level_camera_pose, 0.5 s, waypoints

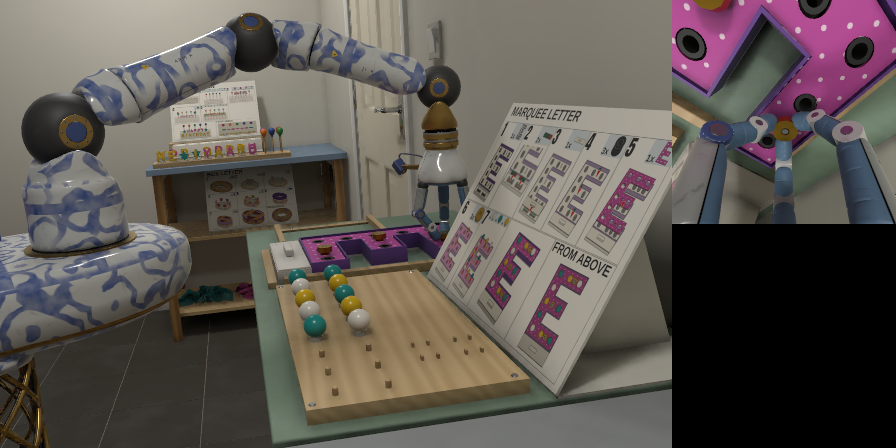R 172 277 1142, 0 100 0, 94 0 34, 18, tips 0 -16 145, 16 8 146, -14 8 145. Base. Camera 304, -2 21 98, 100 7 0
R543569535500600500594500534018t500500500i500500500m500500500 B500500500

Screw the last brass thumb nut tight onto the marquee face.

R543569536500600500591500458003t500521488i470483478m527486481
